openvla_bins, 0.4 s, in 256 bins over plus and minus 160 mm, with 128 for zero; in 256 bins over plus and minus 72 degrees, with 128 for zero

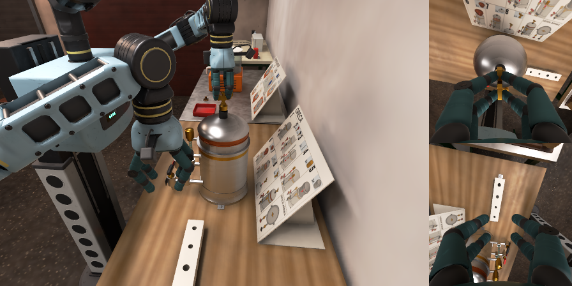R -94 68 453, 1 83 55, -100 5 -5, 36, tips 19 -26 131, 19 26 131, -19 26 131, -19 -26 131. L 22 -144 695, 2 83 55, 10 55 -83, 1, tips 19 7 130, 19 -10 130, -19 -9 130, -19 8 131. Base. Camera 634, -2 -84 -55

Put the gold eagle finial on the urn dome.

128 128 128 128 128 128 82 128 128 128 128 128 128 128 128 128 128 128 128 129 126 131 129 200 175 1 128 129 129 128 128 127 128 128 128 128 128 128 128 128 128
